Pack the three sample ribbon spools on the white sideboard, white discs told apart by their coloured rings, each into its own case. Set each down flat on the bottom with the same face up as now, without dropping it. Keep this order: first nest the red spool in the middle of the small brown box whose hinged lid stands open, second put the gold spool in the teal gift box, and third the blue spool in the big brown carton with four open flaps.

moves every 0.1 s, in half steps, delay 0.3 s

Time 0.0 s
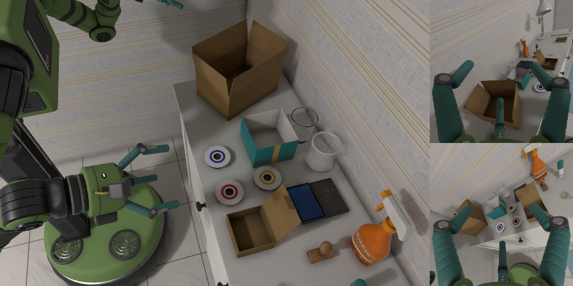C553 R483633323585533541540510409102e382659303 L482609443585511448449488415102e407664492

hold
R510512508500500502500
R527532519502502506495
R547558533504506512500
R563578544509510520494
R569588550511514528500
R572588552511518534495
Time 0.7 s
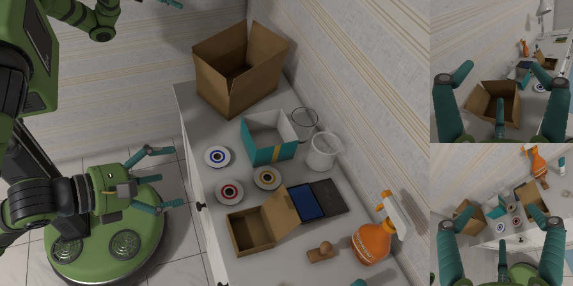C553 R486636325585535541539511409097e382660303 L482609443585511448449488415102e407664492

R563580546511522536500
R555570540513524538494
R547560533513526538500
R541552527511526538495
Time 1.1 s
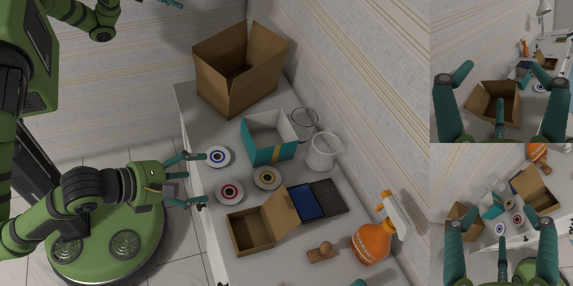C553 R498651334581546536529522407086e391662302 L482609443585511448449488415102e407664492

R535544523511528536500
R531538519509530534494
R525534519509532534500
R522530515507532534495
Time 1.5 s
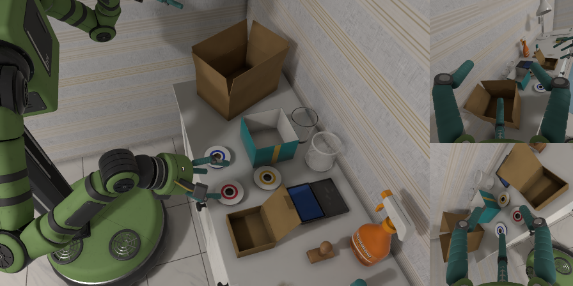C553 R506661339574561528508534406074e406663302 L482609443585511448449488415102e407664492

R520528513507534532500
R518524511507534530495
R516522514505534528500e567494526
R514520512505536528494e566478512
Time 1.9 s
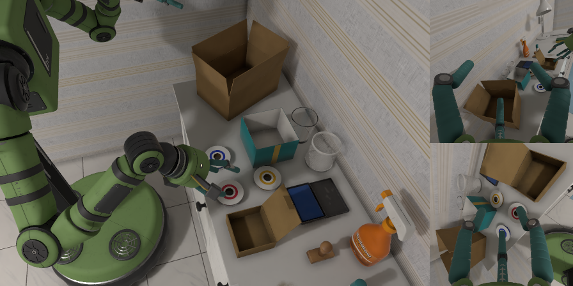C553 R511667343564574518483538409063e420663304 L482609443585511448449488415102e407664492

R514518510503536528500e566468502
R512516506501538526500e562464500
R510512506501534522500e552470504
R506508504500526516500e540478507
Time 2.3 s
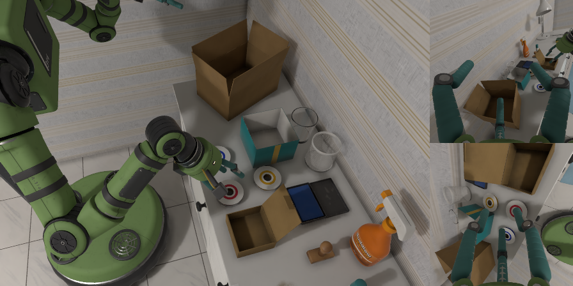C553 R514671345553584508457535417051e432662308 L482609443585511448449488415102e407664492

R504504502500518510500e526486505
R502502500500508506497
hold
hold
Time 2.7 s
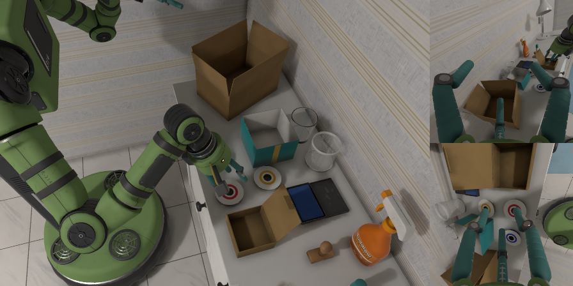C553 R515673346544590500439529426051e442657309 L482609443585511448449488415102e407664492

hold
R500500502
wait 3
R500502500 L500502500
R500510500e498510500 L500510500e498510500
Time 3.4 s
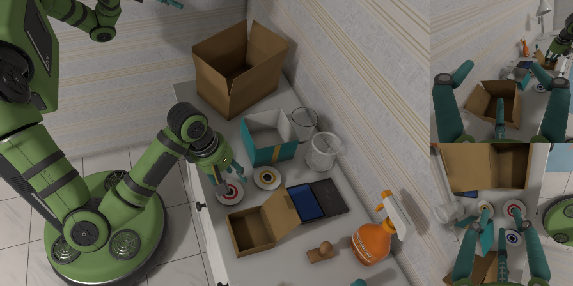C553 R515674346541591498436528429048e444656309 L482609443585511448449488415102e407664492

R500526500e498526500 L500526500e498526500
R500546500e498542500 L500546500e496544498
R500560500e496554500 L500560500e490556498
R500564500e494556500 L500562500e490558498
R500558500e496554500 L500556500e494554498
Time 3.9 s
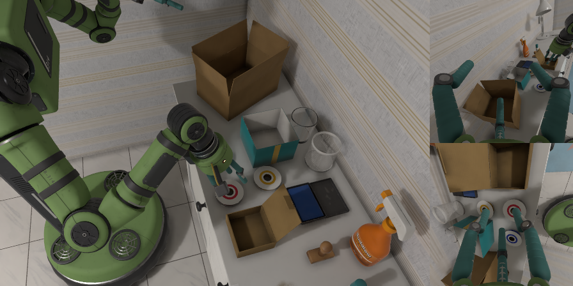C553 R515674346541591498436528428048e443657309 L482610443585511448449488415102e407666492

R500550500e500550500 L500548500e500550500
R500546500e500548500 L500548500e502548500
R500540500e504546500 L500542500e508544502
R500528500e506538500 L500530500e514534504
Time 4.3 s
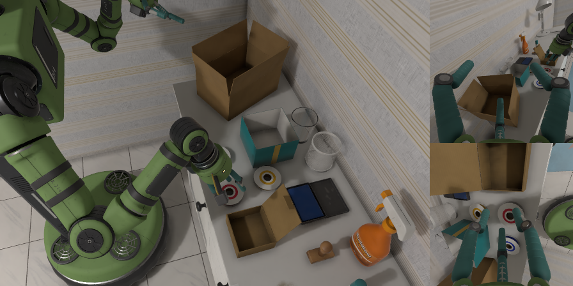C553 R515686346541591498436528428048e443667309 L482621443585511448449488415102e405676492

L500512500
hold
hold
hold
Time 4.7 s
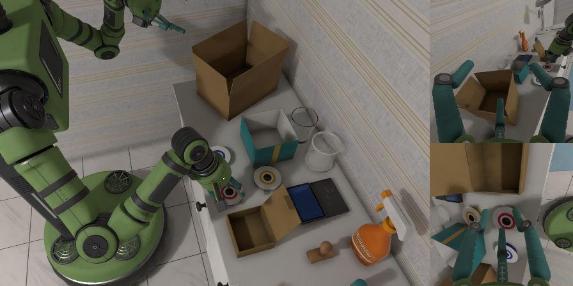C553 R515693346541591498436528428048e443675309 L482628443585511448449488415102e406684492

hold
R500502500500500502500
R502508500500500512500e516486500
R504514500501500524500e534470499
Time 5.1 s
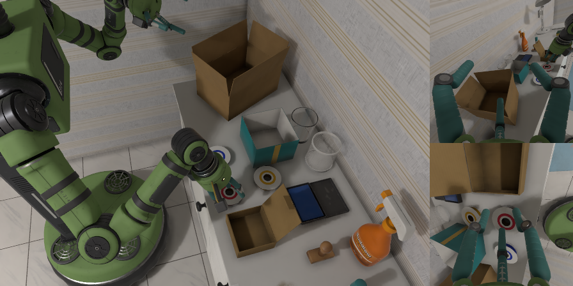C553 R515693346541591498436528429048e444676309 L482629443585511448449488415102e407684492

R508518498501500536500e548456501
R508520498501500542500e554450504
R508520498503500544500e554452512
R506520498503500542500e551458519
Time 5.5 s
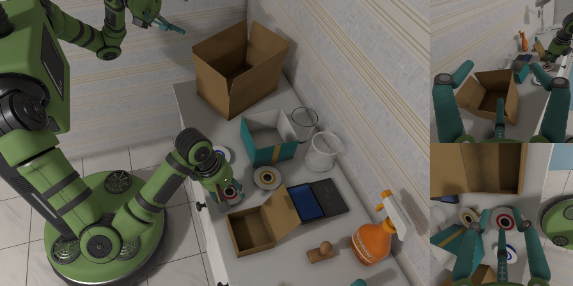C553 R516695346536593498434524429048e446674309 L482629443585511448449488415102e407684492

R504522498501502534500e537470517
R502526500501500522500e524480511
R502530500500500512500e508492504
R500530500e500496498
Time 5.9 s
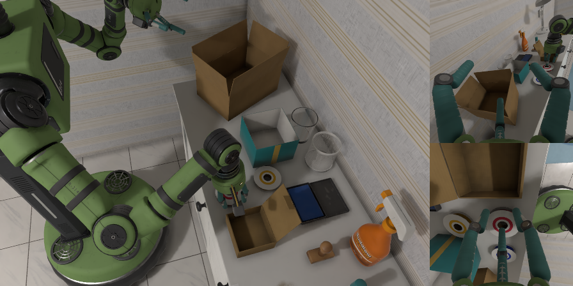C553 R517698345510599499430507429048e455666311 L482629443585511448449488415102e407684492

R500522500
hold
R500504500
R500502500500500500481
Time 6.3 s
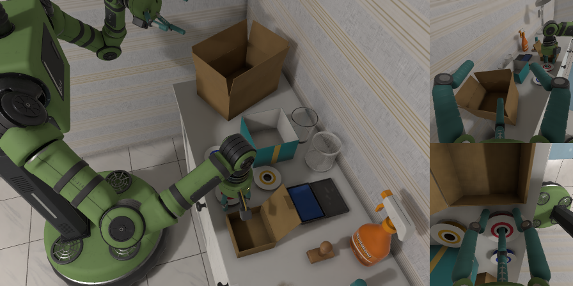C553 R517703345500600500430500429048e458663313 L482629443585511448449488415102e407684492

hold
R500500500
hold
hold
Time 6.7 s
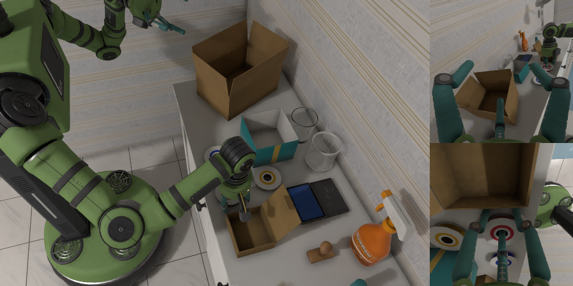C553 R517705345500600500430500429048e458663312 L482629443585511448449488415102e407684492

R500500500500500498495
hold
hold
hold
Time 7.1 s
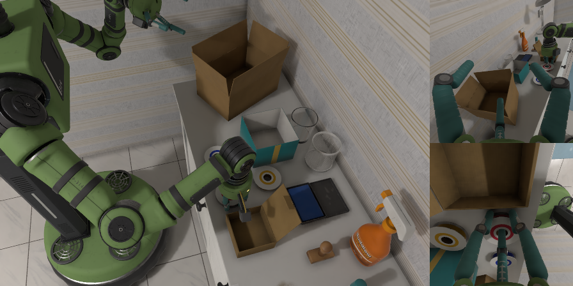C553 R517705345500600500430500429033e458663312 L482629443585511448449488415102e407684492

R502476498e508484494
R504452492e514464486
R511422478e519436473
R517414459e517420465
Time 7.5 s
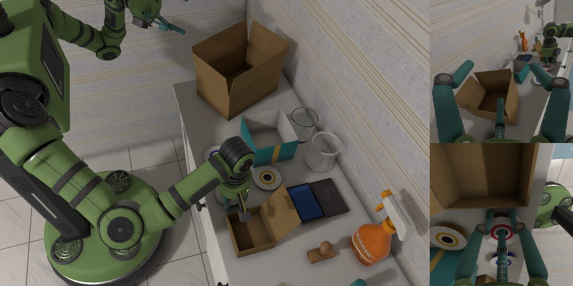C553 R517705345500600500430500429033e458663312 L482629443585511448449488415102e407684492

R530428431e511420464
R539456409e507436472
R545486399
R543504399500500500500
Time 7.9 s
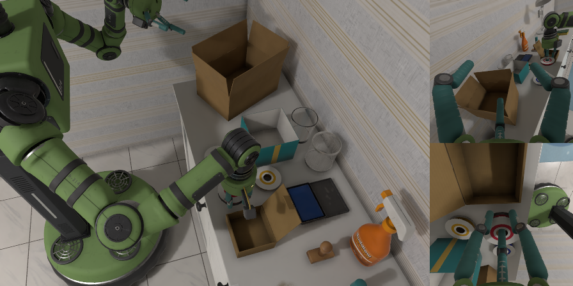C553 R519692341501600499430500429033e460654308 L482629444585511448449488415102e407684492

R536512417
R526512437
R517508463
hold
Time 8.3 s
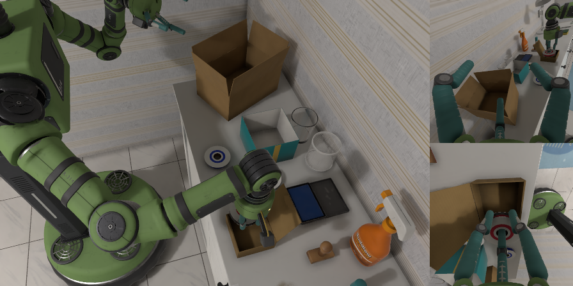C553 R527689324500600500430500429033e461645305 L482629443585511448449488415102e407684492

hold
hold
hold
R500516500
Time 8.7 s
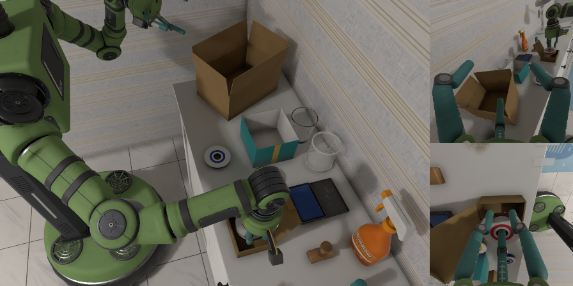C553 R530690317500600500430500429033e462644305 L482629443585511448449488415102e407684492

R502534498
R502550498
R502554498
R500548500
R500540500
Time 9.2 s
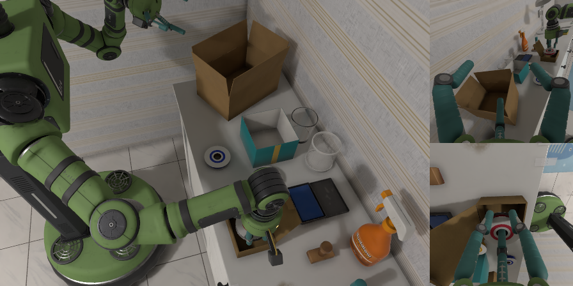C553 R530693317500600500430500429033e461645305 L482629443585511448449488415102e407684492

R500530500
R500524500
hold
hold
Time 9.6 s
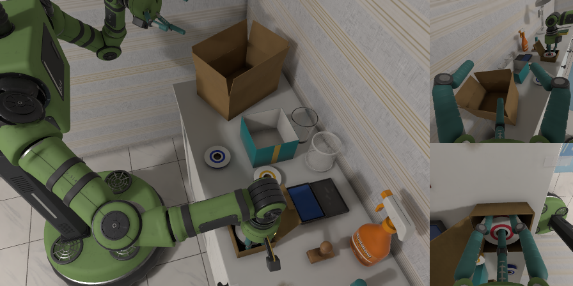C553 R530701317500600500430500429033e461648306 L482629443585511448449488415102e407684492

hold
R500502500
R500504500
hold
R500506500
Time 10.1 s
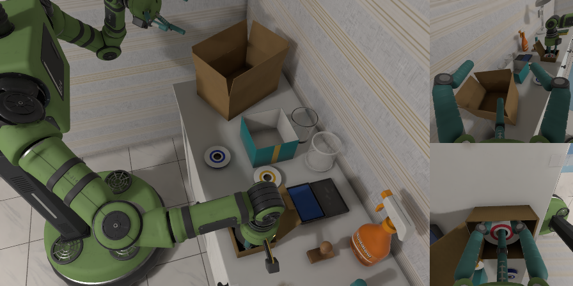C553 R530704317500600500430500429033e461649306 L482629443585511448449488415102e407684492

R500500500
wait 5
R500500500500500500510
R500500500500500500505
hold
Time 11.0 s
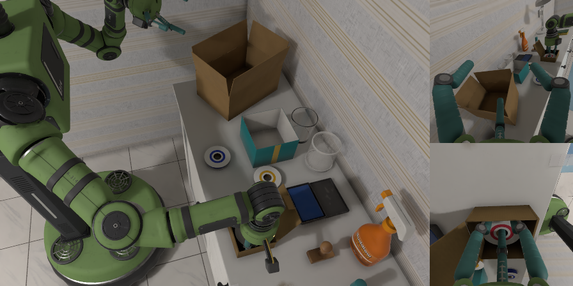C553 R530704317500600500430500429033e461649306 L482629443585511448449488415102e407684492

hold
R500486500
R500460502
R502428508500496496500
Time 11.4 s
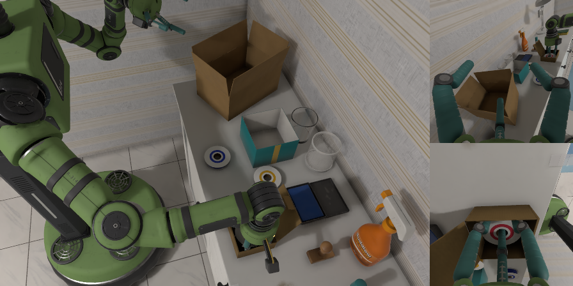C553 R530704317500600500430500429038e461649306 L482629443585511448449488415102e407684492

R503400520500492494500
R505390538500484490503
R506396556500476484500
R508416570499468480504
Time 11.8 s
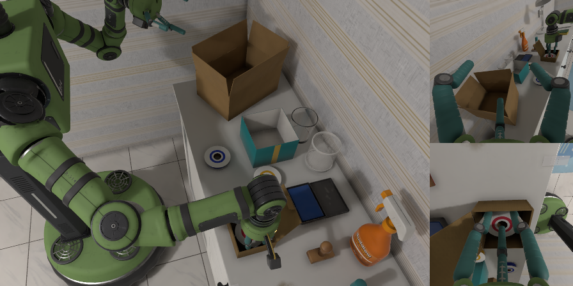C553 R530699318501600500430500429038e461647305 L482629443585511448449488415102e407684492

R508440576499464476500
R508460580497462476500
R508476582495464476500
R510490582493464476504
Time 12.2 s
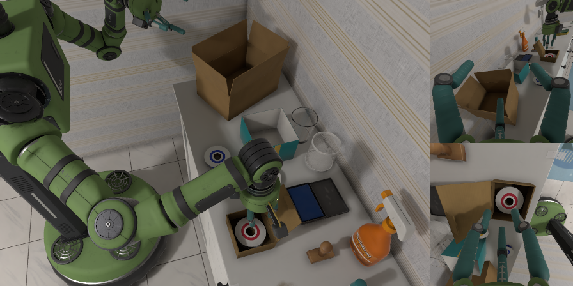C553 R531679328511599500443507418042e462642304 L482629443585511448449488415102e407684492

R510500582493464474500
R510510582491464474500
R508522580491464474500
R508546576489468476503
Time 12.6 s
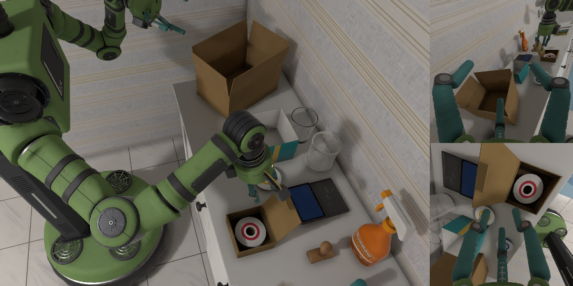C553 R533675340524597501461511409046e462643305 L482629443585511448449488415102e407684492

R508572566491472478500
R505586550494478484500
R503580528
R500556512498494496500
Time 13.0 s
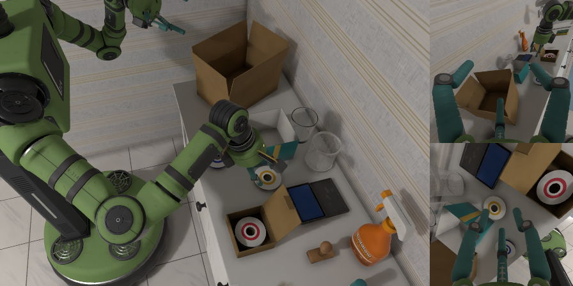C553 R534678354539592502483509402049e463646307 L482629443585511448449488415102e407684492

R500530504
hold
hold
hold
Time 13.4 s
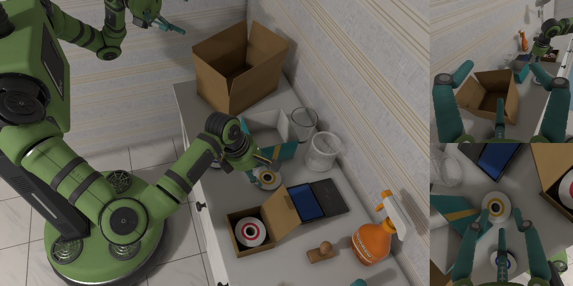C553 R535693361545589503493507400049e462652309 L482629443585511448449488415102e407684492

R502504498498500510500
R504510498499500522500
R506514500499500532500
R506518502497500538500
R506518502497500540500
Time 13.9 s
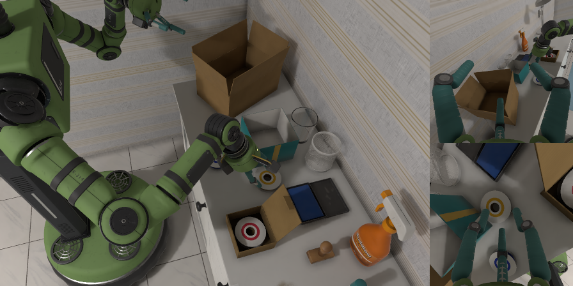C553 R535694361544590503493506400049e462653309 L482629443585511448449488415102e407684492

R504518502497500540500
R504516500497500538500
R502516500497500534500
R502518500499500524500
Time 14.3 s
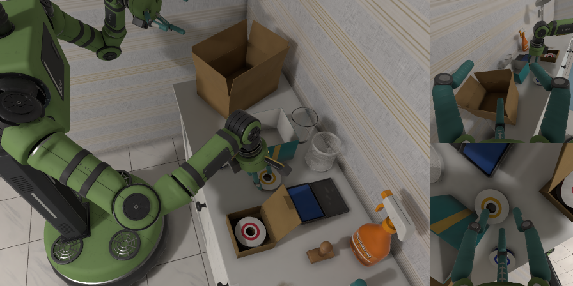C553 R536696361524597502492504400049e468651318 L482629443585511448449488415102e407684492

R500524500498500514500
R500528500
R500528500
R500520500
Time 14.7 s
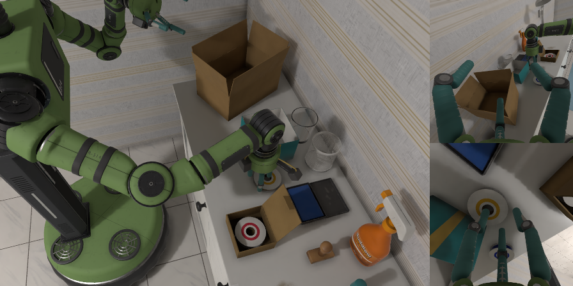C553 R537699361503600501492501400049e473649328 L482629443585511448449488415102e407684492

hold
R500504500
R500500500500500500480
hold
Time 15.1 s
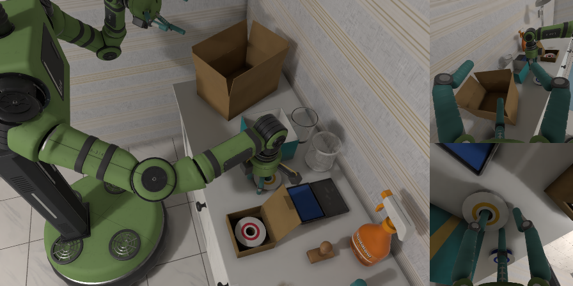C553 R537704361500600500492500400049e474650331 L482629443585511448449488415102e407684492

hold
R500500500
hold
R500500500500500500494
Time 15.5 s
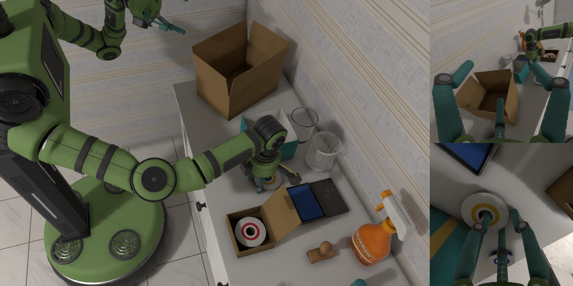C553 R537704361500600500492500400034e473650331 L482629443585511448449488415102e407684492

hold
hold
R500472500
R500442500
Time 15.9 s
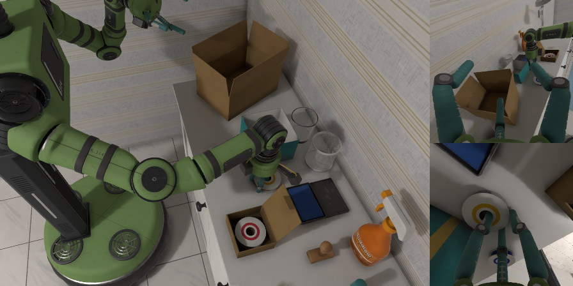C553 R537704361500600500492500400033e473650331 L482629443585511448449488415102e407684492

R502404500
R500384502
R500374514500502500500
R503382534500506500500
R508420570500512502500e522448557
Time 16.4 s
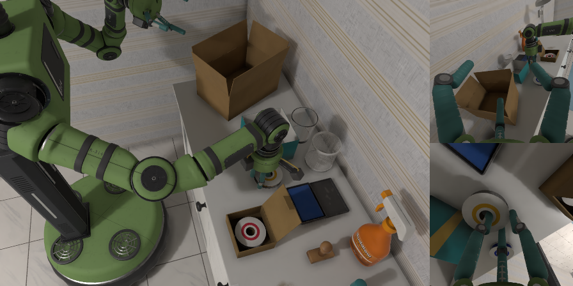C553 R537696361500600500492500400033e474647330 L482629443585511448449488415102e407684492

R511462604500516502500e522462585
R514496624498518500500
R514508626500518498500
R511512606500516498500
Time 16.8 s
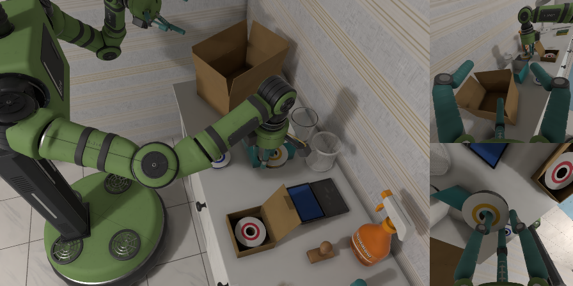C553 R537676366500600500489500401033e478637334 L482629443585511448449488415102e407684492

R508508580500512498500
R505506546500508500500
hold
hold
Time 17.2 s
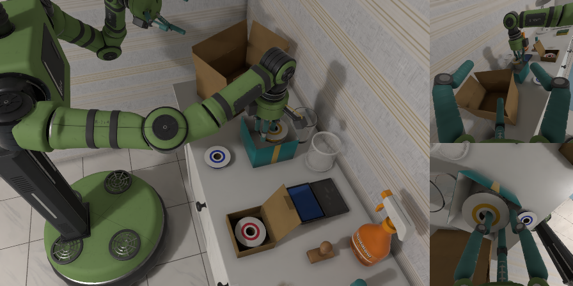C553 R539676385500600500479500402033e480633352 L482629444585511448449488415102e407684492

hold
hold
R500520500
R500542500
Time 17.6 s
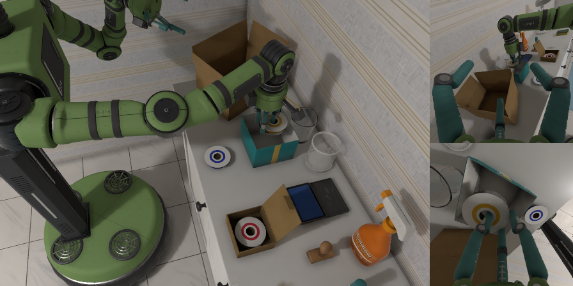C553 R540677393500600500475500403033e480631359 L482629444585511448449488415102e407684492

R500570500
R500582500
R500588500
R500584500
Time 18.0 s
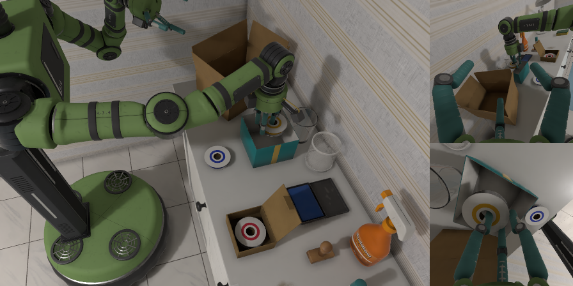C553 R540680393500600500475500403033e480632359 L482629444585511448449488415102e407684492

R500572500
R500556500
R500538500
R500526500
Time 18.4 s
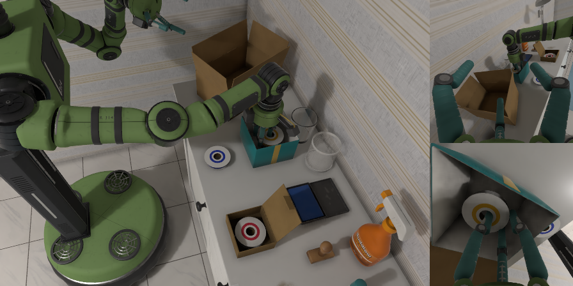C553 R540695393500600500475500403033e479639360 L482629443585511448449488415102e407684492

R500514500
hold
R500502500
hold
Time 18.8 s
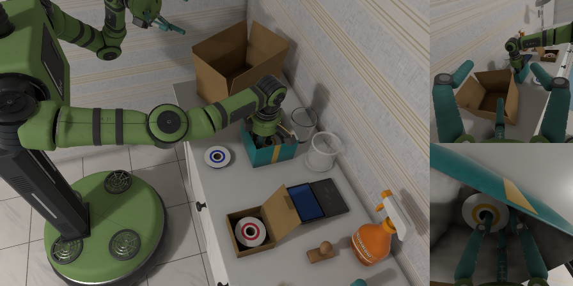C553 R540703393500600500475500403033e478643361 L482629443585511448449488415102e407684492

hold
R500502500500500500510
R500502500500500500505
hold
hold
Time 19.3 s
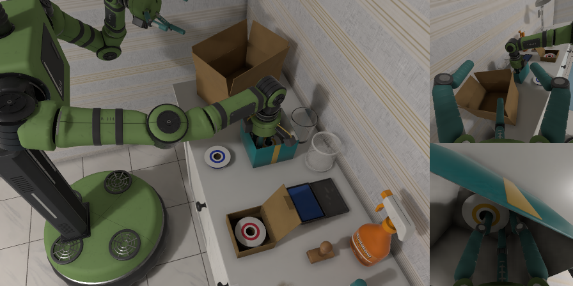C553 R540703393500600500475500403033e478643361 L482629443585511448449488415102e407684492

hold
hold
hold
hold
R500486500
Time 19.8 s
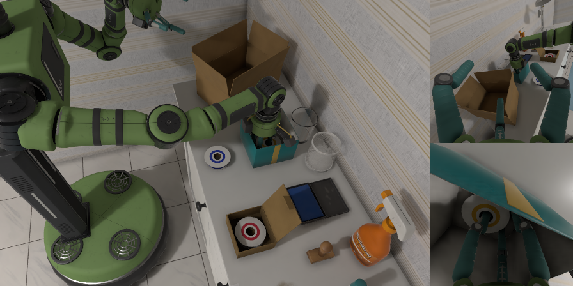C553 R540704393500600500475500403043e478643361 L482629443585511448449488415102e407684492

R500460500
R498426500500498498500
R494398496502498496500
R486382492502494494500
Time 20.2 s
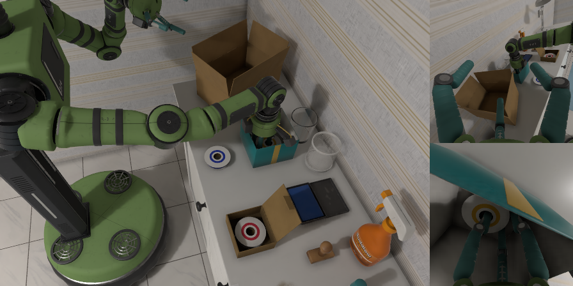C553 R540704393500600500475500403038e478643361 L482629443585511448449488415102e407684492

R476376489502488490500
R464392485504480484503
R451418479503474478500
R441456474503470474500
